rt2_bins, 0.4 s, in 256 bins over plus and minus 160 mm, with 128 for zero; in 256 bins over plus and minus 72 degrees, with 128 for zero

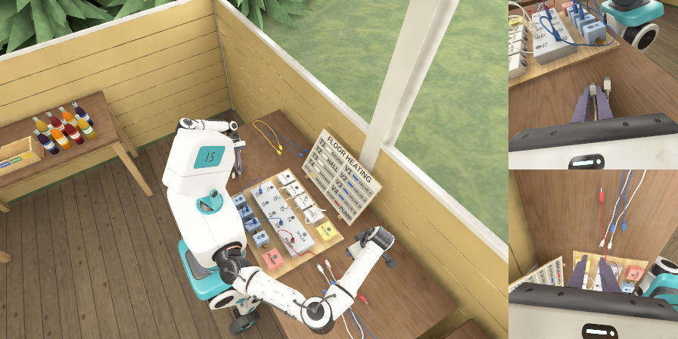R 485 -355 242, 0 25 -97, -100 -1 0, 30. L 321 394 17, -24 -73 -64, -95 31 0, 15. Base. Camera 28 -599 1383, 22 56 -80, 88 -46 -8

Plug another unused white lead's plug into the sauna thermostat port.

0 122 119 104 106 121 136 196 129 127 150 128 123 125 255 128 128 128
